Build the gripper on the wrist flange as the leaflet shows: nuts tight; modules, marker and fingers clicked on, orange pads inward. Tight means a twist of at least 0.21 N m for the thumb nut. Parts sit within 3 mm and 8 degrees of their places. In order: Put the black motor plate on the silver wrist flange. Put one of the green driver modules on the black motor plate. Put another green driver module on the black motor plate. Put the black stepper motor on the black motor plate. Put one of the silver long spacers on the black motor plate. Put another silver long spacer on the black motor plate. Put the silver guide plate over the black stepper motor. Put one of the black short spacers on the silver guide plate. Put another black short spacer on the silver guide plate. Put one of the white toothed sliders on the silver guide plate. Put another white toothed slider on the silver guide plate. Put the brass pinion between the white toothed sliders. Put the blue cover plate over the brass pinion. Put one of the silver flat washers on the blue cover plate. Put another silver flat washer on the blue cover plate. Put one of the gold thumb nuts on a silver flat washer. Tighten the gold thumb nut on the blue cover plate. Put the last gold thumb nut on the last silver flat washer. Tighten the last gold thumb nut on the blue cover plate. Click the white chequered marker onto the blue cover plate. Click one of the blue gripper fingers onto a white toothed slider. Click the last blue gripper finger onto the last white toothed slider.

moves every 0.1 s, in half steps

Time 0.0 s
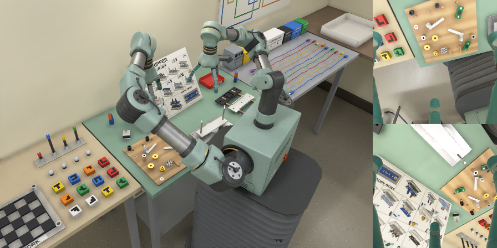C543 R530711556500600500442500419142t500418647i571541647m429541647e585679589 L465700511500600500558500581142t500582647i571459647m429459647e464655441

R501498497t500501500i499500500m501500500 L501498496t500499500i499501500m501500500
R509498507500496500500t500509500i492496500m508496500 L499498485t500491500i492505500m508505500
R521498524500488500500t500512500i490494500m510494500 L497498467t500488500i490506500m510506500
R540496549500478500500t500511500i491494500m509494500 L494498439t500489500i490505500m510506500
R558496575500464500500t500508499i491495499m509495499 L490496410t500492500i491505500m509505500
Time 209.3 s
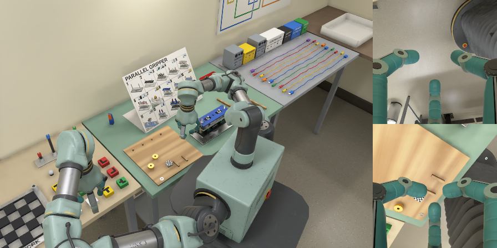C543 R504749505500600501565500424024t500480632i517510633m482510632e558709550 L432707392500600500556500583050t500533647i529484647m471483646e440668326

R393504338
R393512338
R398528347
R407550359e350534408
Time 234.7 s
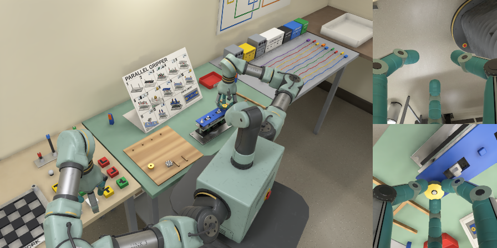C543 R554751561500600500416500555020t500481646i515509646m485509646e620704538 L432707393500600500556500583050t500533647i529484647m471483646e440668326

R503494497500534500500
hold
hold
hold
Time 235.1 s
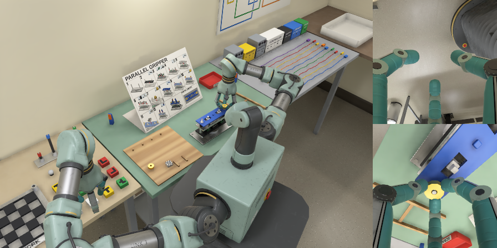C543 R554751561499600500422500562021t500481646i516508646m485509646e620704537 L432707393500600500556500583050t500533647i529484647m471483646e440668326

hold
R502490495500486500500t500514494i486489492m513489492
R502486495500468500500t500505498i495496498m505496498
R502480495500426500500t500499500i501500500m499500500
R503478497500388500500t500498500i502500500m498501500
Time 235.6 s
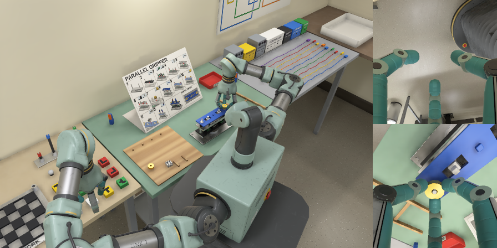C543 R555750561499600500415500552023t500480646i517510647m484510647e620704537 L432707393500600500556500583050t500533647i529484647m471483646e440668326

R503480497500358500500t500496500i503500499m498501499
R501488497500344500500t500496500i503501499m497502499
R499496498500338500500i504502500m496503500
R499498498500336500500i503502500
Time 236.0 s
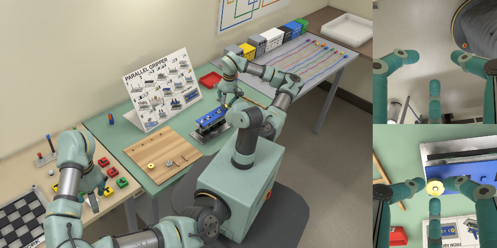C543 R555748561499600499402499481030t500476646i520511646m481511646e620704538 L432707392500600500556500583050t500533647i529484647m471483646e440668326

R499498498502334499500t500499500
R501496497502334499500
R501496497502334499500i500501500m499500500
R501496497500336500500
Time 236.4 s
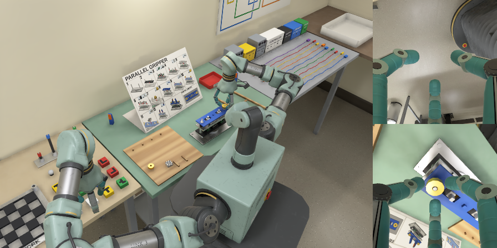C543 R555748561500600500450500414033t500475646i522512647m479513646e620703538 L432707393500600500556500583050t500533647i529484647m471483646e440668326

R501498497500336500500
R501498497500336500500
R501498497500336500500
R501496497500334500500
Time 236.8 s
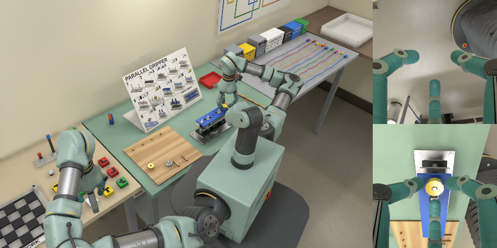C543 R555748561500600500531500405034t500475646i521513647m478512646e620703538 L432707393500600500556500583050t500533647i529484647m471483646e440668326

R501496497500334500500
R501498497500334500500
R501498497500336500500
R501498497500336500500
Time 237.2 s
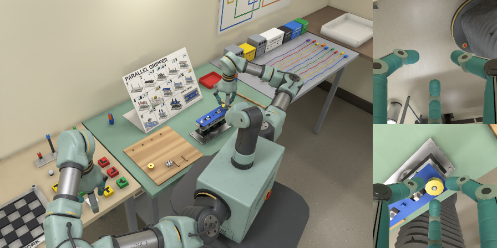C543 R555748561501600500592499460034t500475646i521513647m478512646e619703538 L432707393500600500556500583050t500533647i529484647m471483646e440668326

R502496499501336502500
R501496497500334500500
R501496497500334500500
R499498498500334500500
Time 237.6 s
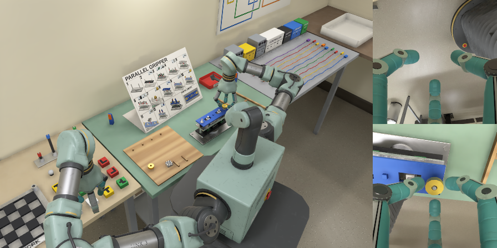C543 R555748561500600500591499542034t500475646i521513647m478512646e620703538 L432707393500600500556500583050t500533647i529484647m471483646e440668326

R499498498500336500500
R500498500500336500500
R501504497500336500500
R501508497500342500500
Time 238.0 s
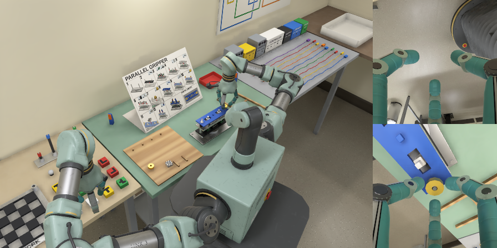C543 R555748561500600501529499596034t500475646i521513647m478512646e620703538 L432707393500600500556500583050t500533647i529484647m471483646e440668326

R501508497500382500500
R501504497500428500500
hold
hold
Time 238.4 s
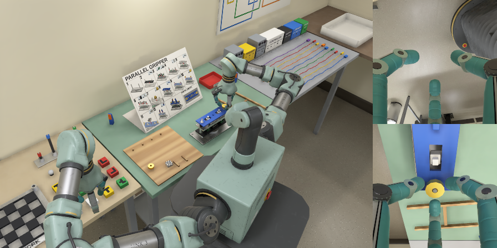C543 R555750561500600500479500598034t500475646i521513647m478512646e620703538 L432707393500600500556500583050t500533647i529484647m471483646e440668326

hold
hold
R501500497500502500500t500503500i497498500m503498500
R501502497500504500500t500504500i496498500m504498500
R501506497500508500500t500504500i496497500m504498500
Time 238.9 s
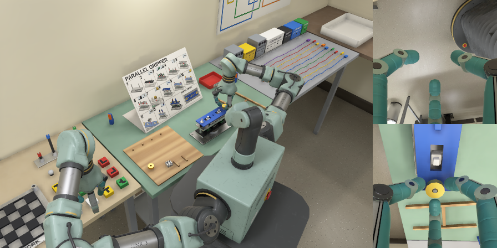C543 R555750561500600500478500598029t500477646i520511647m480511646e620703537 L432707393500600500556500583050t500533647i529484647m471483646e440668326

R501506497500514500500t500504500i496497500m504498500
R501504497500522500500t500504500i496497500m504498500
R501502497500534500500t500504500i500500499m499500500
R501500497500570500500t500503499i495497498m504497498
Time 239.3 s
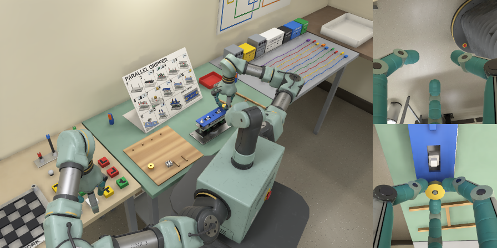C543 R555751561500600500487500599024t500481647i518510647m483511647e620703537 L432707392500600500556500583050t500533647i529484647m471483646e440668326

R502500499500606500500t500509496i486493493m513492493
R500498500500638500500t500514492i478489488m521487488
R500498500500654500500t500515492i477489487m521487487
R500498500500660500500t500515492
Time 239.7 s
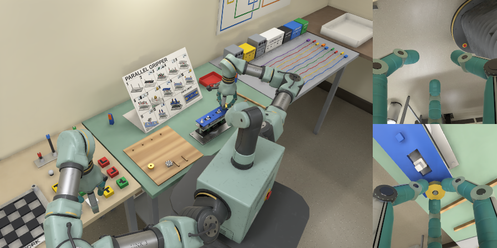C543 R555751560500600500545500589021t500482646i517509646m484509646e620703538 L432707392500600500556500583050t500533647i529484647m471483646e440668326

R502496499500664500500m520490488
R502496499502664499500
R502496499502664499500
R502496499502664499500
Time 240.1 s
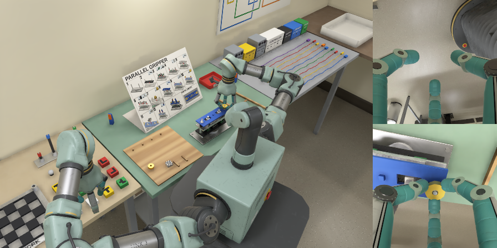C543 R555751560501600500596499527021t500482646i517509646m484508646e620703538 L432707392500600500556500583050t500533647i529484647m471483646e440668326

R502496499500664500500
R502496499500664500500
R502496499500664500500
R502496499502664499500
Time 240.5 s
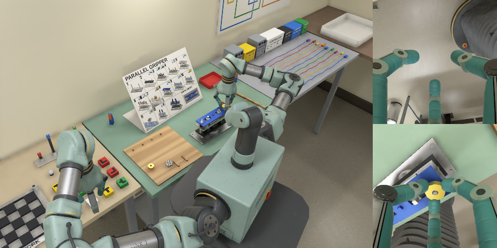C543 R554751561500600499585499447021t500482646i517509646m484508646e620703538 L432707392500600500556500583050t500533647i529484647m471483646e440668326

R502496499502664499500
R504496499502664499500
R504496499500664500500
R503496497500664500500
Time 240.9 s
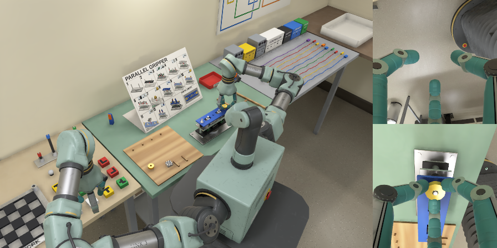C543 R554751561500600500527500404021t500482646i516509646m484509646e620703538 L432707393500600500556500583050t500533647i529484647m471483646e440668326

R503496497500664500500
R503496497500664500500m521491488
R503496497500664500500
R503496497500664500500
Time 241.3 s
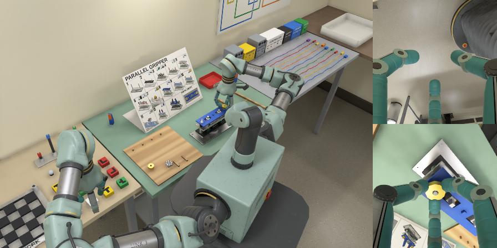C543 R555751561500600500438500422021t500482646i517509646m484509646e620703537 L432707393500600500556500583050t500533647i529484647m471483646e440668326

R503496497500664500500
R501496497500664500500
R501496496500664500500
R501496496500664500500
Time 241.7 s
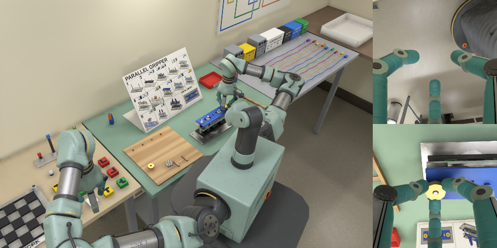C543 R555751561500600500400500494021t500482646i517509646m484509646e620702537 L432707393500600500556500583050t500533647i529484647m471483646e440668326

R501496496500656500500
R501496497500618500500
R501496497500572500500
hold
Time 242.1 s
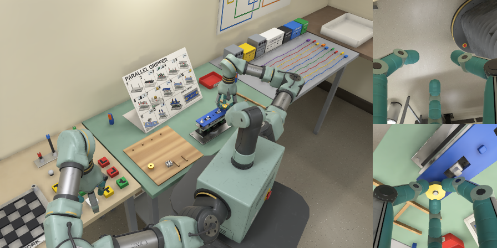C543 R555751561500600500418500558021t500482646i517509646m484509646e621702537 L432707393500600500556500583050t500533647i529484647m471483646e440668326

hold
hold
hold
R499490498500488500500t500511495i483493491m516493492
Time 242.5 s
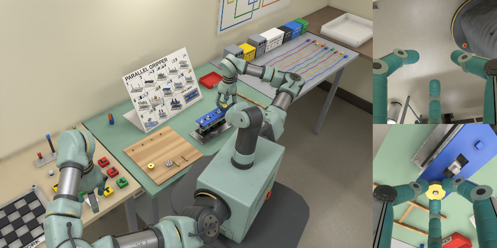C543 R555751561500600500421500562021t500482646i517509646m484509646e621702537 L432707393500600500556500583050t500533647i529484647m471483646e440668326

R499486498500468500500t500504499i494497498m506498498
R499480498500428500500t500499500i501500500m499500500
R501478496500390500500t500498500i502501500m499501500
R501480496501360502500t500497499i502501499m498502499
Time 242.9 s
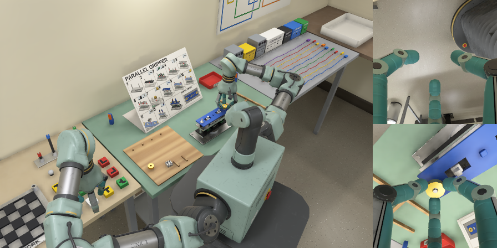C543 R555750561500600500408500539025t500480646i519510647m483509646e620702538 L432707393500600500556500583050t500533647i529484647m471483646e440668326

R501488496500344500500t500497499i502501499m497502499
R501496497500338500500t500497500i503502500m496502500
R501498497500336500500t500497501m497502501
R501498497500336500500
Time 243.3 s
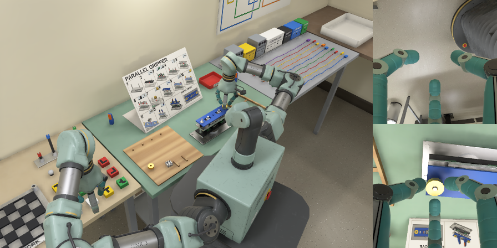C543 R555748561500600499408500461031t500477646i521512646m480512646e620702538 L432707392500600500556500583050t500533647i529484647m471483646e440668326

R501498497500334500500t500498501m499501501
R501498497501334502500
R501498497501334502500m499500500
R501498497501336502500
